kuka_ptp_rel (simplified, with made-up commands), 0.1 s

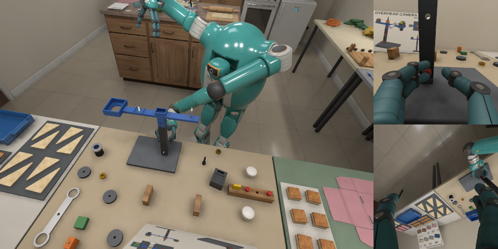R joints 115 100 -62 116 117 -107 -36, 329 -334 454, 27 -2 -96, 9 100 0, 126, tips 0 -75 146, 12 74 147, -12 74 147. L joints 84 -13 -125 45 27 -101 -135, 558 -16 68, 87 49 2, 49 -87 0, 19, tips 0 19 145, 12 -18 147, -12 -18 146. Torso joints 486. Base. Camera 945 427 805, -54 -42 -73, -65 76 4

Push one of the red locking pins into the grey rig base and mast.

L: PTP_REL {A1 0.68, A2 0.56, A3 0.94, A4 3.42, A5 0.24, A6 -2.30, A7 1.71}
L: GRIP(23.4)
L: SET_middle({middle_x 0.0, middle_y -1.0, middle_z 0.0})
